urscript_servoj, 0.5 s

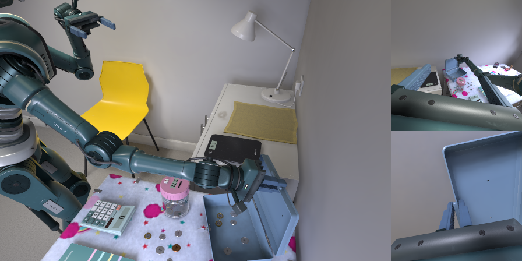R joints 39 35 34 42 -130 29 38, 605 -719 224, 87 -40 -28, -26 12 -96, 12. L joints 49 11 -25 142 -123 81 14, 335 -36 523, 37 -92 -16, -93 -36 -7, 110. Torso joints 442. Camera 140 -1072 757, 41 73 -55, 87 -49 0
servoj([0.6828, 0.6119, 0.5934, 0.7300, -2.2631, 0.5134, 0.6638]) # right
rq_move(228) # right
servoj([0.8502, 0.1876, -0.4309, 2.4793, -2.1424, 1.4095, 0.2511]) # left
rq_move(0) # left
set_torso([0.442])

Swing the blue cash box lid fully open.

servoj([0.9037, 0.6715, 0.5600, 0.3734, -2.0960, 0.4264, 0.3487]) # right
rq_move(234) # right
servoj([0.8507, 0.1873, -0.4312, 2.4777, -2.1419, 1.4091, 0.2503]) # left
